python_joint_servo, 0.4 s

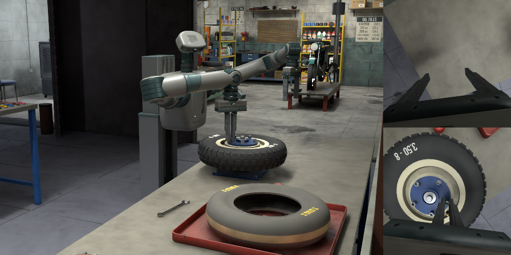R joints 126 73 -112 126 -75 94 -81, 440 -395 914, 0 0 -100, -73 -68 0, 12. L joints 113 46 -89 104 -69 103 -134, 554 259 1014, 0 -1 -100, -24 -97 1, 114. Torso joints 543. Base. Camera 1075 -2226 1354, -40 89 -20, 91 41 0
right.servo_j([2.195, 1.270, -1.949, 2.199, -1.301, 1.642, -1.413])
right.gripper.move(0.012)
left.servo_j([1.977, 0.811, -1.546, 1.817, -1.211, 1.799, -2.336])
left.gripper.move(0.114)
torso.move(0.543)
base.move(0.000, 0.000, 0.000)

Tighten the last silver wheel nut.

right.servo_j([2.240, 1.263, -2.004, 2.199, -1.296, 1.625, -0.368])
right.gripper.move(0.000)
